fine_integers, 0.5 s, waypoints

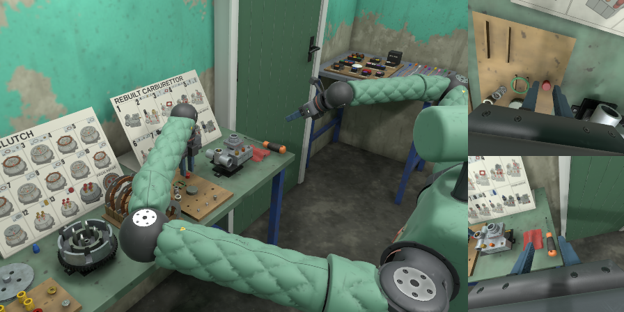R 666 -342 1016, 79 -1 -62, -1 -100 0, 48. L 859 37 884, 0 0 -100, 0 -100 0, 28. Base. Camera 49 835 1626, 52 -68 -52, -79 -61 2
66565,-34205,101617,28226,-168,13764,4792,85879,3748,88399,31411,-66,-41,2798,0,0,0

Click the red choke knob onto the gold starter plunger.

66578,-34187,101635,28132,-51,13886,4792,85890,3709,87171,31406,-64,-40,2798,-1,5,6
